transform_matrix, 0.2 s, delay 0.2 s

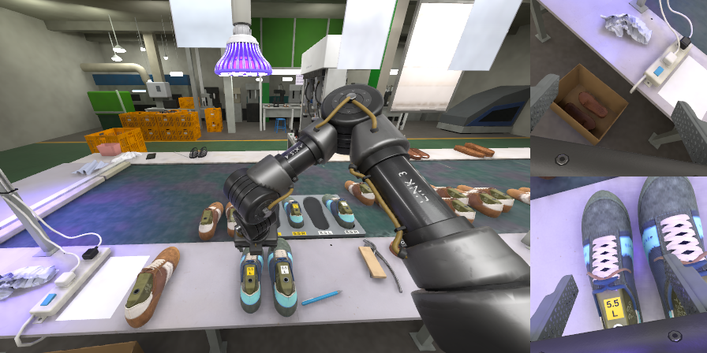R 511 -177 139, 40 -16 -90, -37 -93 0, 84. L 428 511 272, 77 11 -62, 19 -98 5, 110. Base. Head -24 26. Camera 134 -38 578, 82 -36 -44, -41 -91 0
right matrix: 0.840 -0.372 0.396 0.511 -0.336 -0.928 -0.161 -0.177 0.427 0.003 -0.904 0.139; gripper: 0.084
left matrix: 0.605 0.185 0.775 0.428 0.157 -0.981 0.112 0.511 0.781 0.054 -0.622 0.272; gripper: 0.110
base: 0.000 0.000 0.000
head: -0.418 0.455

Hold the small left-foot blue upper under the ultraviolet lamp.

right matrix: 0.841 -0.372 0.393 0.497 -0.336 -0.928 -0.158 -0.141 0.423 0.000 -0.906 0.136
left matrix: 0.604 0.185 0.775 0.428 0.158 -0.981 0.111 0.512 0.781 0.055 -0.622 0.272
